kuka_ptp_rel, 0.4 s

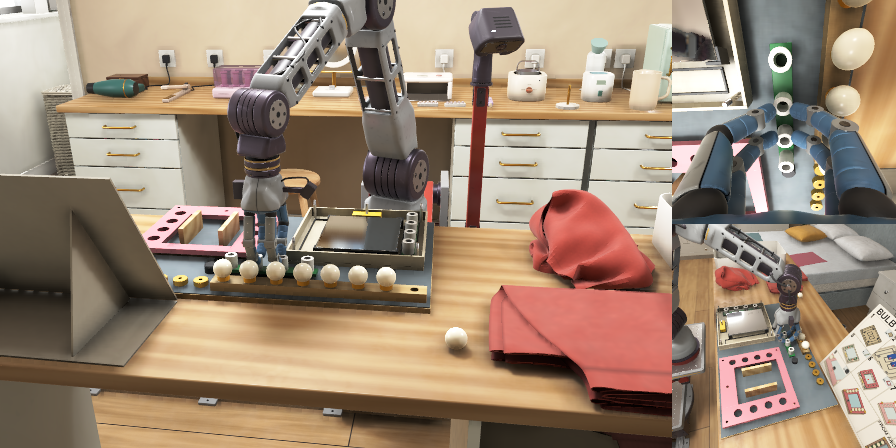R joints 23 17 103 0 60 -21, 789 -194 849, 1 0 -100, 100 -2 1, 13, tips 18 -15 146, 18 14 146, -18 16 146, -18 -15 146. Torso joints 180. Base. Camera 1786 86 1314, -92 -15 -37, -15 99 -2

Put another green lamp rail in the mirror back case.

PTP_REL {A1 0.08, A2 -4.24, A3 -0.71, A4 -0.40, A5 6.73, A6 14.05}
GRIP(0.0)
